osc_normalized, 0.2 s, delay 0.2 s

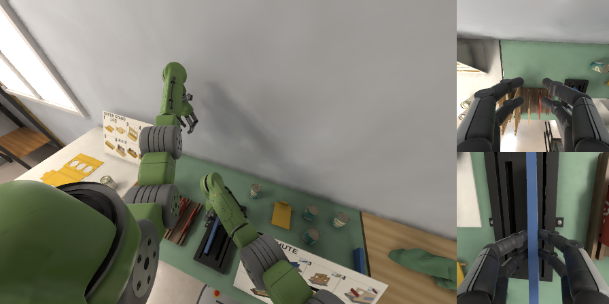R 383 192 78, -11 -12 -99, -1 99 -12, 8, tips 18 -11 146, 18 13 146, -18 14 146, -18 -10 146. L 624 459 373, 0 0 -100, 1 -100 0, 29, tips 18 22 146, 18 -23 146, -18 -23 146, -18 23 146. Base. Camera 109 34 880, 64 25 -73, 37 -93 0

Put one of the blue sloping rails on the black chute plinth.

[-0.001, -0.002, -0.004, 0.000, 0.000, 0.000, 1.00, 0.000, 0.000, 0.000, 0.000, 0.000, 0.000, 0.000, 0.000, 0.000, 0.000, 0.000, 0.000, 0.000, 0.000, 0.000, 0.000, 0.000, 0.000, 0.53, 0.000, 0.000, 0.000, 0.000, 0.000, 0.000, 0.000, 0.000, 0.000, 0.000, 0.000, 0.000, 0.000, 0.000, 0.000]
